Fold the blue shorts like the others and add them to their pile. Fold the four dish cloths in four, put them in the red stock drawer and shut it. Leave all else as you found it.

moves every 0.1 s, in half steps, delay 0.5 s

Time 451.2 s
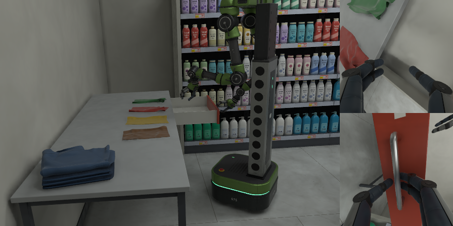C518 R595690866405529493471404498015t500484646i512516648m488516648e704594863 L524654823448584517580541544053t500536645i512465647m488465646e614606764

R511442513491512480500i500504500
R507444515492510482500m500501500
R503452514493508485500
R499462511494506489500
R498476507
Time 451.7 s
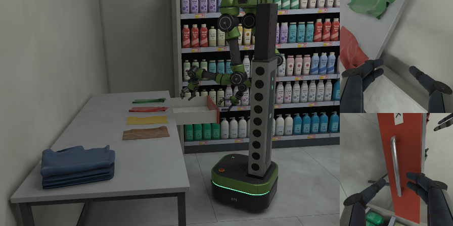C518 R603685867409541495459409502052t500465645i512533646m488534646e710589853 L524654823448584517580541544053t500536645i512465647m488465646e614606764

hold
hold
R500498500
hold
hold
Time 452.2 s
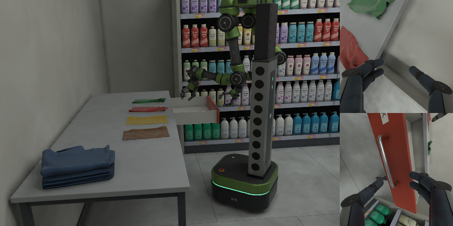C518 R604675870414551499449415510055t500463646i512535647m488536647e711586845 L524654823448584517580541544053t500536645i512465647m488465646e614606764

hold
hold
R497502497
R495502497
hold
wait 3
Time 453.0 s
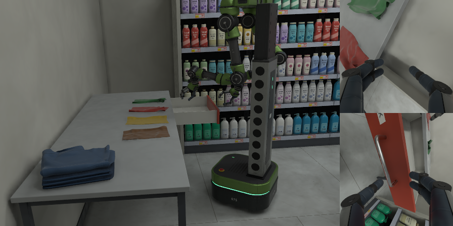C518 R604674870414552499449415510055t500463646i512535647m488536647e711586845 L524654823448584517580541544053t500536645i512465647m488465646e614606764

R500494500 L500494500
R500484500e499484498 L500484500e500484500
R500470500e499470498 L500470500e500470500
R500456500e500454500 L500456500e500454500
R500442500e502446499 L500444500e500448500
R500434500e506440498 L500434500e500446500
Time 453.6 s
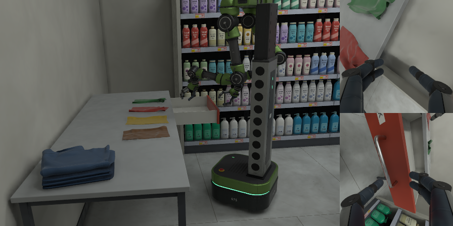C518 R603674870414551499449415510055t500463646i512535647m488536647e712586847 L524654823448584517580541544053t500536645i512465647m488465646e614606764

R502436499e504442499 L500436500e500446500
R502440499e502444499 L500440500e500446500
R500444500e502444499 L500444500e500446500
R500444500e500444500 L500444500e500446500
R500448500e498446501 L500448500e500444500
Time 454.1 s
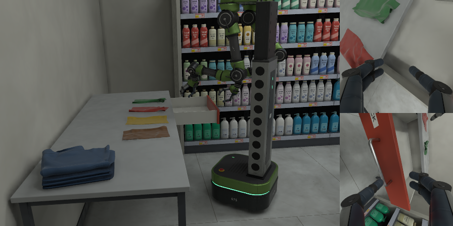C518 R603665870414552499449415510055t500463646i512535647m488536647e712578847 L524644823448584517580541544053t500536645i512465647m488465646e614598764

R500444500e500444500 L500444500e500444500
R500444500e500444500 L500446500e500444500
R500446500e500444500 L499446498e500444500
R500446500e500444500 L499446498e502444499
R500444500e500444500 L502444499e500444500
